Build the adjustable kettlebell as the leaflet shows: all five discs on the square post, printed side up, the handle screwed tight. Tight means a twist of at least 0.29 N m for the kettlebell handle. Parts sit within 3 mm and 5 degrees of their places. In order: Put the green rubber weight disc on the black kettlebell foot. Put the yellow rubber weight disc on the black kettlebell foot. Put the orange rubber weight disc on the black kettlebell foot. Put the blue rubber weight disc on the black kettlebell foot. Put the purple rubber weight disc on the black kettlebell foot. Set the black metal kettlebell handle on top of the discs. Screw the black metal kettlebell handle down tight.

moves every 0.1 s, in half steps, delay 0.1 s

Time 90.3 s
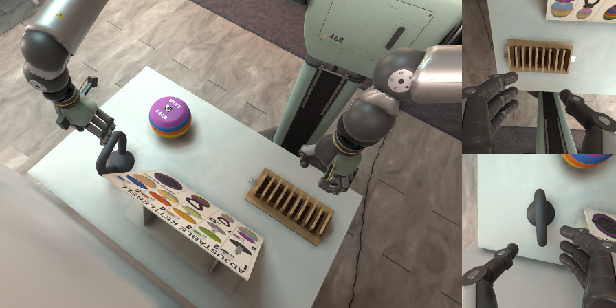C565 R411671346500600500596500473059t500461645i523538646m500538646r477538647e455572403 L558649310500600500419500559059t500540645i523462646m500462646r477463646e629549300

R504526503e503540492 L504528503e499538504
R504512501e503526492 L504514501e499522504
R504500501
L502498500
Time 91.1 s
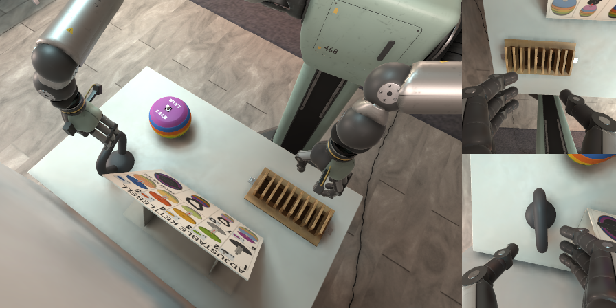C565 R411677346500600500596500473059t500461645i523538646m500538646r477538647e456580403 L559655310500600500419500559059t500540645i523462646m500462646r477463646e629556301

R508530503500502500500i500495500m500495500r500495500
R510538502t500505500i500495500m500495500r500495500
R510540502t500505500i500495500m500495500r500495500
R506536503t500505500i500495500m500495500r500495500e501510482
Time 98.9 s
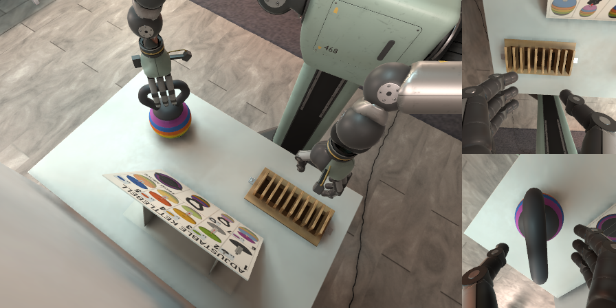C565 R456667384501600500525500403095t500444648i523557647m500557647r477557647e466566452 L559655310500600500419500559059t500540645i523462646m500462646r477463646e629557301

Rt500492499
R508498501498500500500t500492499
R535490500488490500500t500491498
R562480494478480498500t500491498
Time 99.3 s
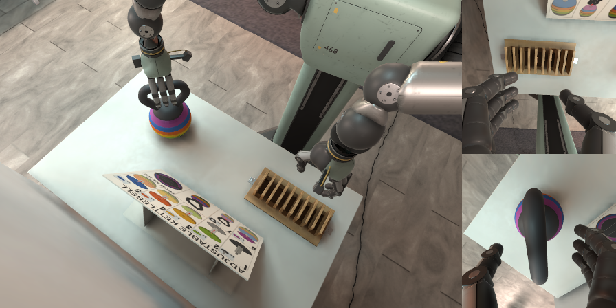C565 R457667384501600500525500403104t500435648i523558647m500558646r477558647e466566453 L559655310500600500419500559059t500540645i523462646m500462646r477463646e629557301

R577476478472476495500t500492498
R577480462473476493500t500494498
R566482448473474493500
R546486441475474494500
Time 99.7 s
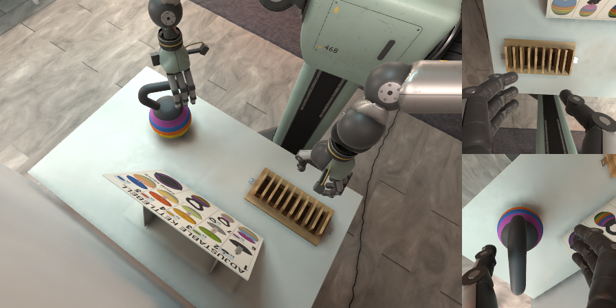C565 R471663379504598482541482411114t500426646i523558647m500558646r477558647e471568463 L559655310500600500419500559059t500540645i523462646m500462646r477463646e629557301

R525490435483474495500e471528479
R503496436490476500500t500503501e459532455
R481498446493476503500t500505502
R460498463495476505500t500508504
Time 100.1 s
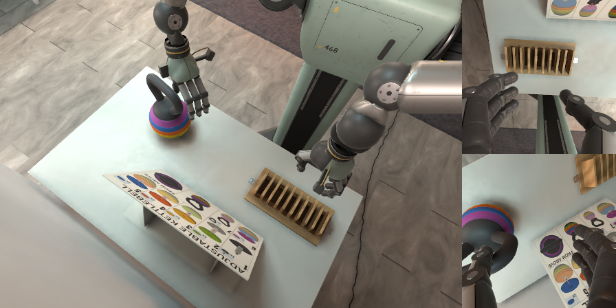C565 R476661364512595470558469424116t500424644i523558647m500558646r477558647e464575458 L558655310500600500419500559059t500540645i523462646m500462646r477463646e629557301

R445496489493476505500t500508504
R440496516493476503500t500502501
R446496544495476503500t500495498
R456498566498476502500t500490495
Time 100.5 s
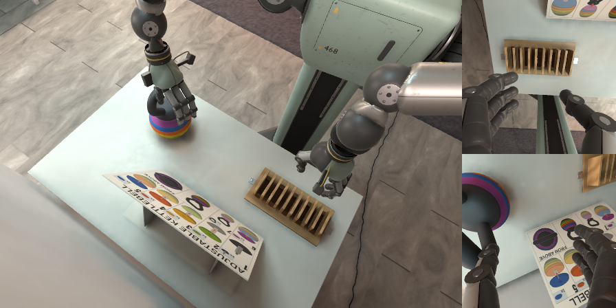C565 R466661362515594469570468436109t500431648i523558647m500558646r477558647e464575458 L558655310500600500419500559059t500540645i523462646m500462646r477463646e629556301

R478498582500476500500t500486493
R503498588502476500500t500485492
R532498585502476500500t500490494
R554498574500474500500t500499499
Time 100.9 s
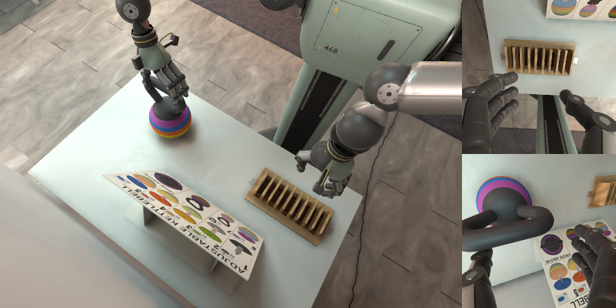C565 R460661378520594471581468450120t500420642i523558647m500558646r477558647e473568467 L558655310500600500419500559059t500540645i523462646m500462646r477463646e629556301

R572498555500474500500t500510505
R580498530502476500500t500515508
R579500501502476498500t500515508
R571500477502476498500t500516507
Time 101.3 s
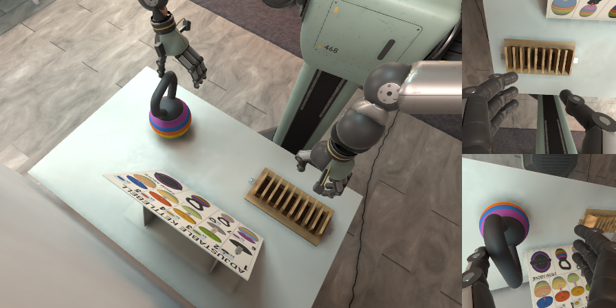C565 R474661390524594476589469467119t500421643i523558647m500558646r477558647e483562474 L559655310500600500419500559059t500540645i523462646m500462646r477463646e629556301

R550500458502474498500t500517506e454512458
R528500444502474498500t500502501
R500498441500474498500t500491496
R477498445500474500500t500479490
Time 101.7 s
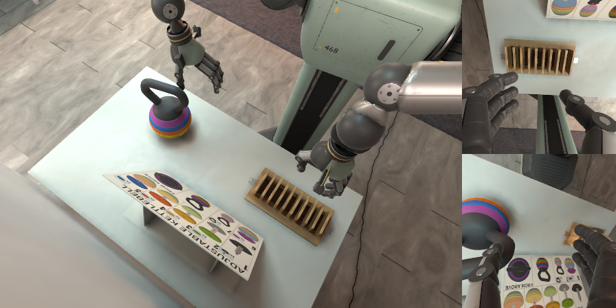C565 R485661380530594483594468486105t500435650i523558647m500558646r477558647e471567463 L559655310500600500419500559059t500540645i523462646m500462646r477463646e629557301

R454498462502474500500t500474486
R438498483502476500500t500475484
R429498510500476502500t500483489
R431496535502474502500t500497498
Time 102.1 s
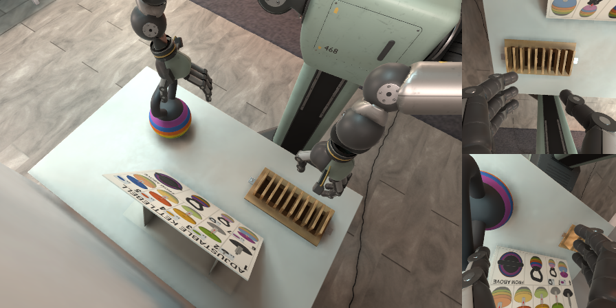C565 R475661373532594489595468502125t500415640i523558647m500558646r477558647e466568453 L558655310500600500419500559059t500540645i523462646m500462646r477463646e629557301

R443496559502474502500t500510507
R461498577502476502500t500515509
R487498587502476502500t500515509
R511498591504476501500t500520510
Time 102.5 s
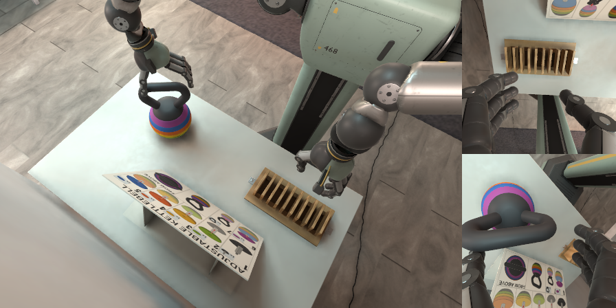C565 R462661385533594496593469520125t500415639i523558647m500558646r477558647e469562453 L558655310500600500419500559059t500540645i523462646m500462646r477463646e629557301

R537498579504476501500t500518508e539466523
R558498563504474501500t500519508
R571498536504474501500t500516506
R571500510504474503500t500506502
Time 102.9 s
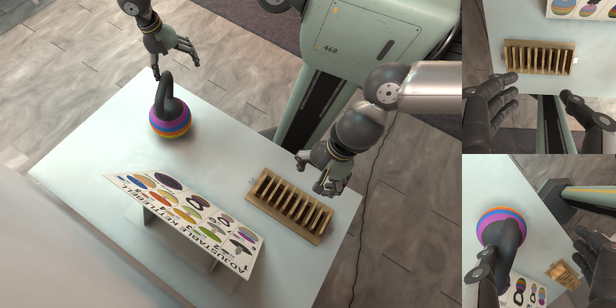C565 R468661401532595504588469537109t500431648i523558647m500558646r477558647e478555459 L558655310500600500419500559059t500540645i523462646m500462646r477463646e629557301

R560500482504476503500t500492496
R545500461504474501500t500487495
R523500445502474500500t500481491
R500500437502474502500t500476487
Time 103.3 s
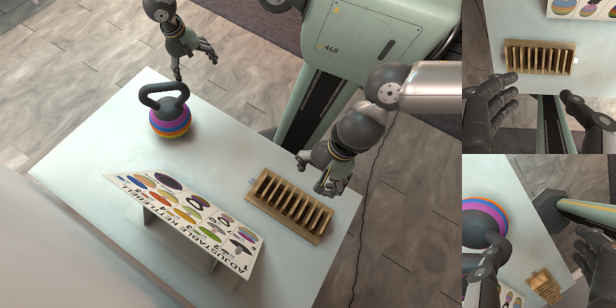C565 R481661398528595513578469554109t500431648i523558647m500558646r477558647e474554452 L559655310500600500419500559059t500540645i523462646m500462646r477463646e629557301

R474498439502474502500t500476486
R452498449502474502500t500483490
R432498470499474504500t500497499e499478431
R422498495499474504500t500509506
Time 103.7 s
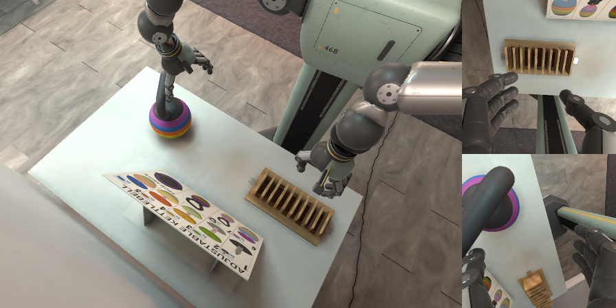C565 R476662387524595520568469566126t500410637i523558647m500558646r477558647e470553438 L558655310500600500419500559059t500540645i523462646m500462646r477463646e629557301

R425496522501476504500t500514508
R437496538501476504500t500512506
R450496546501476504500t500514506e501500504
R464498545502476502500t500516507e494508513
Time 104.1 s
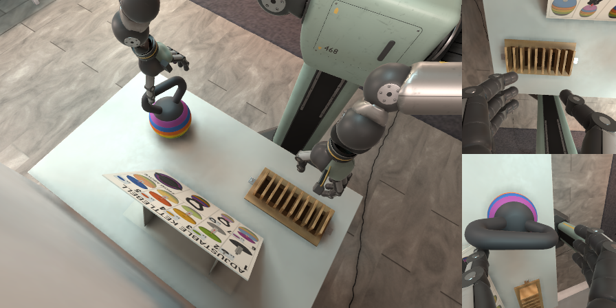C565 R459662389518595524555470578121t500419642i523558647m500558646r477558647e472549431 L559655310500600500419500559059t500540645i523462646m500462646r477463646e629556301

R476498534504474503500t500517507e497504506
R486500524501476504500t500515506
R495504505490486509500
R502512486480496513500t500502501
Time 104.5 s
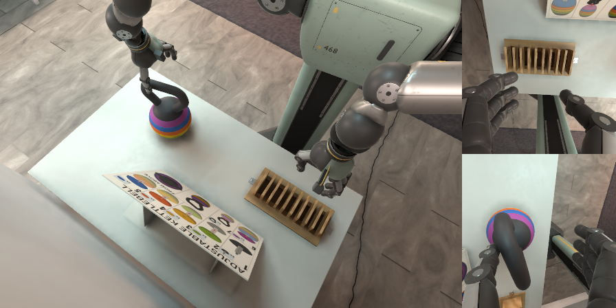C565 R452662397511596527540471587106t500434649i523558647m500558646r477558647e472550434 L558655310500600500419500559059t500540645i523462646m500462646r477463646e629557301

R508516467474500512500t500490496
R514518452472500509500t500488495
R522514451474500508500t500489496
R529508462479500505500
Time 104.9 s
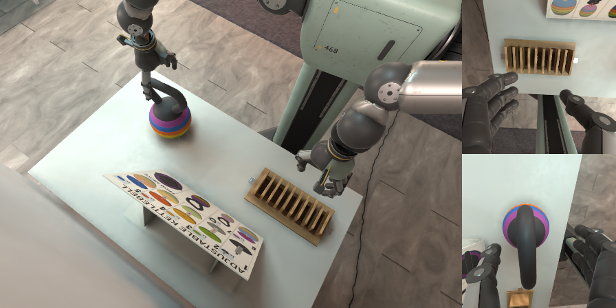C565 R454666388502600507540492591111t500429647i523558647m500558646r477558647e471555446 L559655310500600500419500559059t500540645i523462646m500462646r477463646e629557301

R522502479
R511498494496500501500t500499499
R504498501
hold
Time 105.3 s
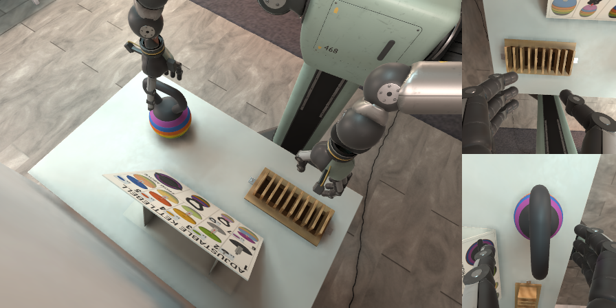C565 R457667384500600500540500592115t500425645i523558647m500558646r477558647e471557448 L559655310500600500419500559059t500540645i523462646m500462646r477463646e629557301

hold
hold
Rt500504500i500483501m500483501r500483501
Rt500515504i500479501m500479501r500479501
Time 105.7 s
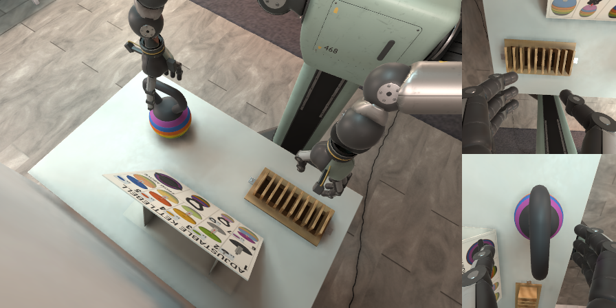C565 R457667384501600500540500592114t500425645i523557647m500557646r477557647e471557448 L558655310500600500419500559059t500540645i523462646m500462646r477463646e629557301

Rt500534508i500480501m500481501r500481501
Rt500534506i500483500m500484500r500484500
Rt500535503i500485500m500485500r500485500
Rt500535498i500485500m500486500r500485500
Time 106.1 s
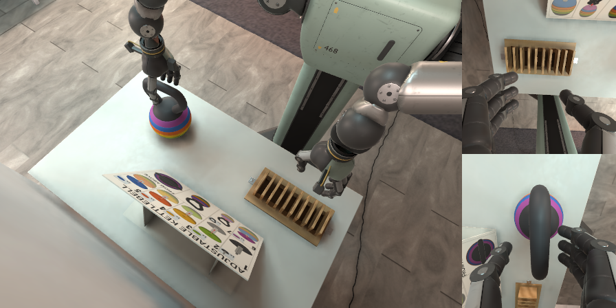C565 R457667384501600500540500592062t500454652i523533648m500533648r477533648e471557448 L559655310500600500419500559059t500540645i523462646m500462646r477463646e629557301

Rt500530495i500486499m500486499r500486499
Rt500524493i500485498m500486499r500486499
Rt500516493i500484497m500486498r500486498
Rt500520489i500483495m500485497r500485497
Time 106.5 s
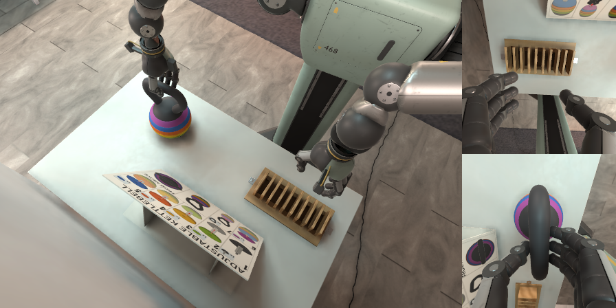C565 R457667384501600500540500592022t500480649i523521648m500520648r477519648e471557448 L559655310500600500419500559059t500540645i523462646m500462646r477463646e629557301

Rt500526486r500485496
Rt500534482
R500496498500502502500t500535481
R502496498500522502500t500535480
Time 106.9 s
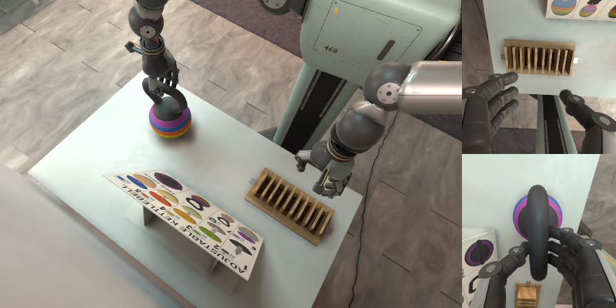C565 R457667384501600501540499591021t500480648i523520648m500518648r477517648e470557448 L558655310500600500419500559059t500540645i523462646m500462646r477463646e629557301

R502494498498546502500m500487496
R502494500498572502500
R502494500497592504500
R504494501499602504500
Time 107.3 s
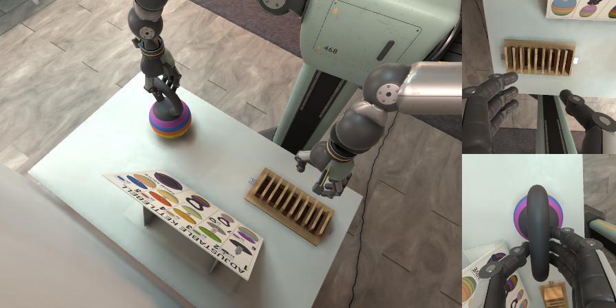C565 R456668384501600501580499560020t500482647i523520648m500519648r477518649e469560449 L558655310500600500419500559059t500540645i523462646m500462646r477463646e629557301

R504492503500604502500e493512505
R506492503498602502500e497510508
R506492503497602504500
R508492503500604502500
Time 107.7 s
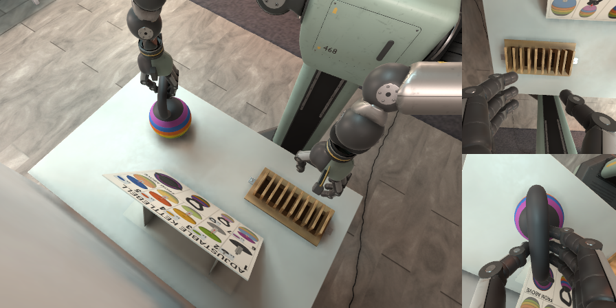C565 R456668384501600500600499497020t500482647i523519648m500519648r477518649e468562450 L558655310500600500419500559059t500540645i523462646m500462646r477463646e629556301

R508492503500604502500
R510492504500602502500
R512490504500598502500
R512490504500590502500
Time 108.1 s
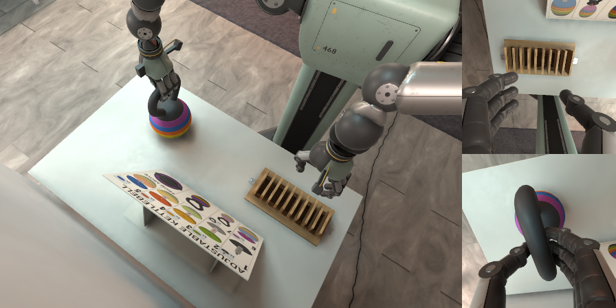C565 R455668384500600500571500430019t500483646i523516647m500519649r477523650e466566452 L558655310500600500419500559059t500540645i523462646m500462646r477463646e629556301

R512490502500582502500
R512490498498574500500e500500502
R507490493498566502500e508478491
R502490490497556504500i500491497e508478491
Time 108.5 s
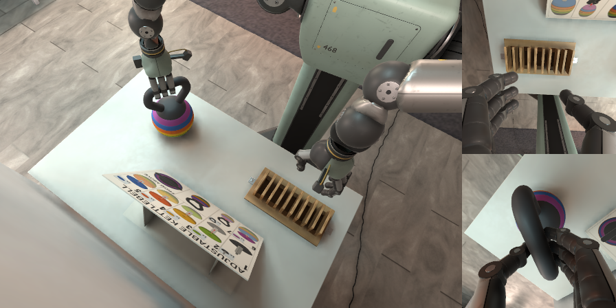C565 R457668385501600501522500402019t500483646i523515647m500520649r477524650e465568453 L559655310500600500419500559059t500540645i523462646m500462646r477463646e629556301

R497488493499548504500r500478493e502492498
R492488497498532502500e502498502
hold
hold
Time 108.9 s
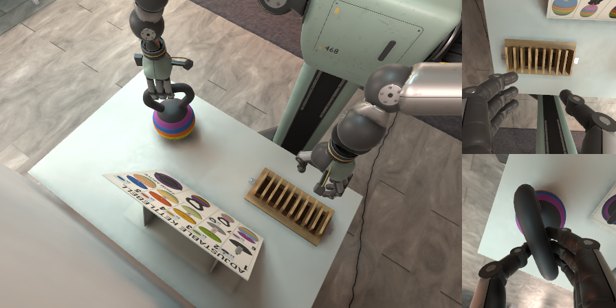C565 R458668384502600500496501400019t500484645i523516647m500521649r477524650e466566451 L559655310500600500419500559059t500540645i523462646m500462646r477463646e629557301

R493488503499504504500
hold
R493488505499506504500
R493488505499520504500
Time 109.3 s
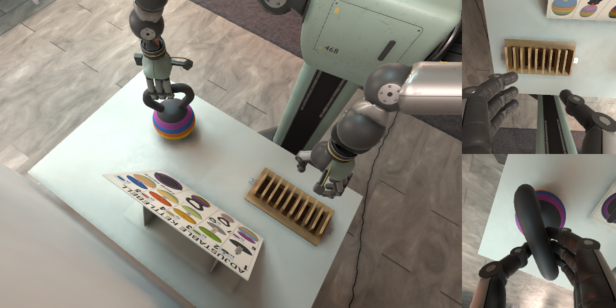C565 R457668384502600500495500400019t500484645i523517647m500521649r477525650e466566452 L559655310500600500419500559059t500540645i523462646m500462646r477463646e629556301

R493488505501536504500
R493488505501544504500
R497488508502542502500
R501488508502528502500
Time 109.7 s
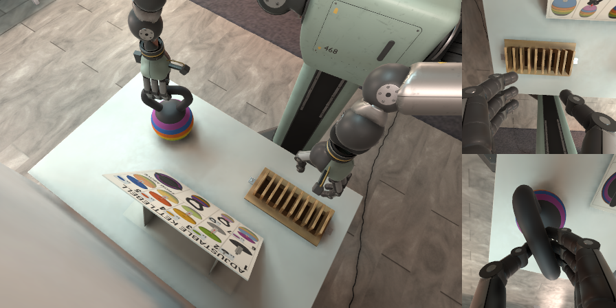C565 R457668383501600500472500404019t500485645i523516647m500521649r477527651e465567452 L558655310500600500419500559059t500540645i523462646m500462646r477463646e629556301

hold
hold
Rt500523488i500492497m500488496r500480495
R501486506t500508497i500497499m500496499r500493499
R501484506t500499500i500501500m500501500r500501500
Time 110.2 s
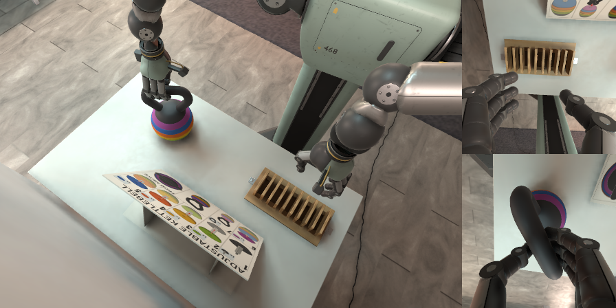C565 R457668384501600500466501406020t500485645i523516647m500523650r477530651e465568452 L558655310500600500419500559059t500540645i523462646m500462646r477463646e629556301

R501482506
R499474506t500499499r500499499
R501466506500504502500t500500499i500499499m500498499r500497499
R503450507t500498499i500501499m500499499r500497499e523464506
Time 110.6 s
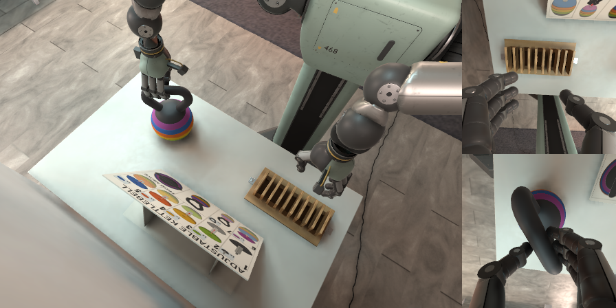C565 R456665384501600500464501407028t500482645i523519648m500528650r477536652e466567452 L558655310500600500419500559059t500540645i523462646m500462646r477463646e629556301

R509436508t500494500i500505499m500500498r500495498e538440500
R521428508t500491500i500508499m500502497r500495496e544442503
R534428506500498500500t500489500i500509500m500504498r500499497e538458513
R543432507500496498500t500488500i500510500m500507499r500504498
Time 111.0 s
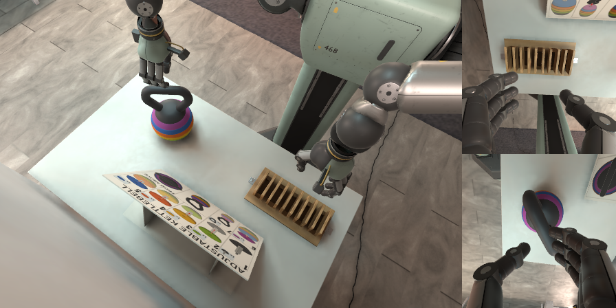C565 R459652385500600500464500407033t500477645i523524647m500527648r477530648e473557454 L559655310500600500419500559059t500540645i523462646m500462646r477463646e629557301

R547438510501496496500t500488500i500511500m500509499r500507499
R541454509t500488500i500511500m500510499r500509499
R529470507500498498500t500487500i500512500m500511500r500510500
R515484505t500487500i500512500m500511500r500511500
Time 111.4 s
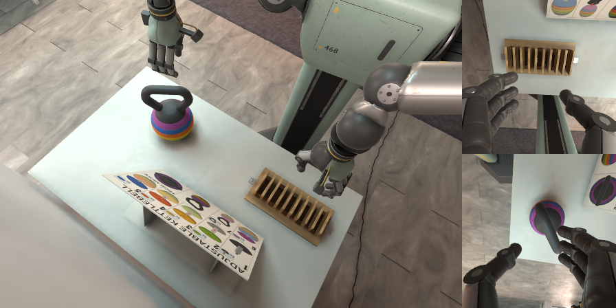C565 R467641386501600500466501406056t500464645i523536647m500537647r477538647e480551459 L559655310500600500419500559059t500540645i523462646m500462646r477463646e629557301

R506494501t500487500i500512500m500511500r500511500
Rt500487500i500512500m500511500r500511500
Rt500487500i500511500m500512500r500511500
Rt500487500i500511500m500512500r500512500
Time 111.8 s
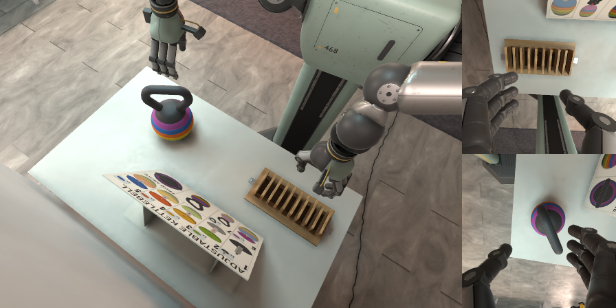C565 R468640386502600501467501406084t500449645i523551647m500550647r477551647e481551459 L558655310500600500419500559059t500540645i523462646m500462646r477463646e629557301

Rt500487499i500511499m500511499r500512499
Rt500487499i500512499m500511499r500512499
Rt500490500i500512499m500511499r500511499
Rt500491500m500509500
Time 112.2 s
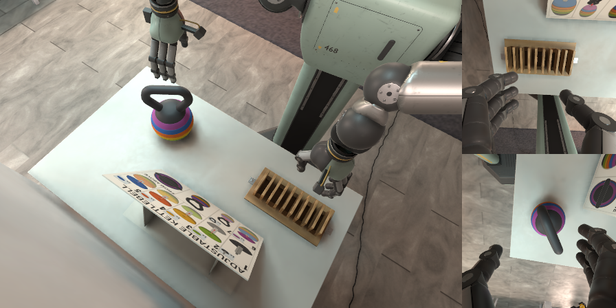C565 R468639387502600501467501406112t500435645i523565647m500565646r477566647e481551459 L559655310500600500419500559059t500540645i523462646m500462646r477463646e629557301

Rt500494500i500504500
hold
hold
hold
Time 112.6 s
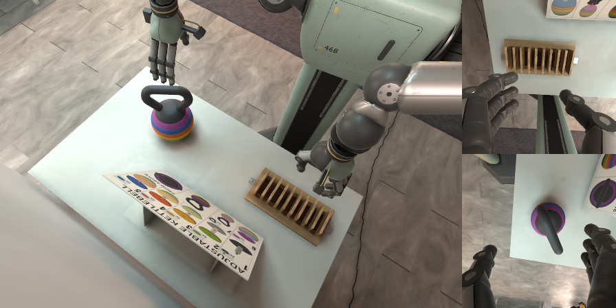C565 R468639387502600501467501406126t500427645i523571646m500572646r477571646e481551459 L559655310500600500419500559059t500540645i523462646m500462646r477463646e629557301

hold
hold
hold
hold
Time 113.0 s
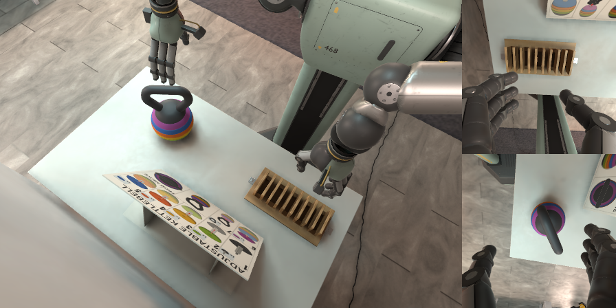C565 R468639387502600501467501406126t500427645i523571646m500572646r477571646e481551459 L559655310500600500419500559059t500540645i523462646m500462646r477463646e629557301

hold
hold
hold
hold
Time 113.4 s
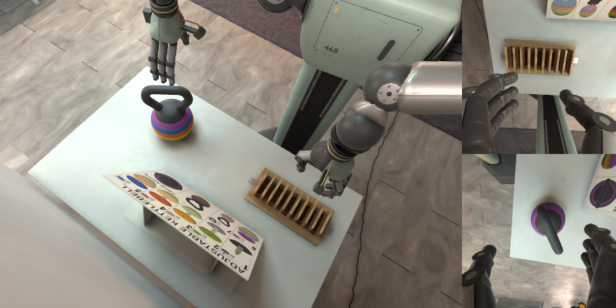C565 R468639387502600501467501406126t500427645i523571646m500572646r477571646e481551459 L559655310500600500419500559059t500540645i523462646m500462646r477463646e629557301

done
